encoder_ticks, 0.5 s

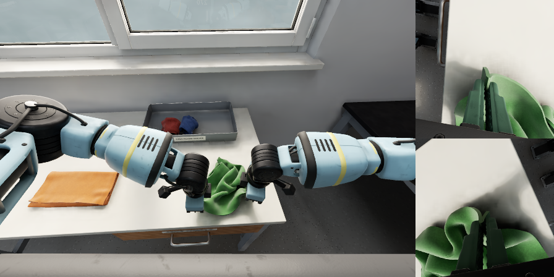R joints 98 37 -106 115 68 -73 7, 397 -144 828, 5 0 -100, -97 24 -5, 6. L joints 106 15 -116 110 -107 67 9, 371 36 826, 5 1 -100, 100 0 5, 4. Torso joints 462. Base. Head 0 48. Camera 157 0 1378, 67 0 -74, 0 -100 0
3158,2466,836,3354,2817,1218,2128,6,3249,2220,725,3295,833,2807,2155,4,462,0,0,2048,2048,2594

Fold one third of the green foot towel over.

3273,2489,888,3458,2851,1141,2095,1,3378,2288,782,3395,864,2869,2163,0,464,0,0,2048,2048,2593
